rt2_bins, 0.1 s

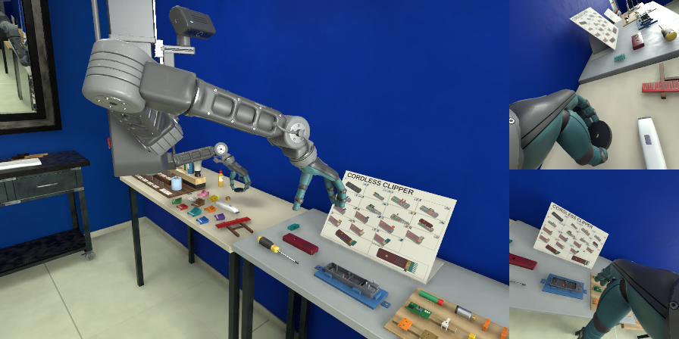R 392 -509 1217, 0 0 -100, 100 0 0, 96, tips 15 -12 123, 21 106 124, 4 106 125, -13 107 122. L 478 292 960, 0 -2 -100, -81 58 -1, 46, tips 15 -15 124, 24 -76 125, 6 -75 125, -10 -43 56. Base. Camera -50 -1126 1534, 38 88 -30, 92 -39 3

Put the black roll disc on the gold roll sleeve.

0 128 128 128 128 128 128 0 128 128 128 128 128 128 128 128 128 128 128 128 116 141 131 128 129 133 173 128 128 128 128 128 128 128 128 128 128 128 128 128 128 128
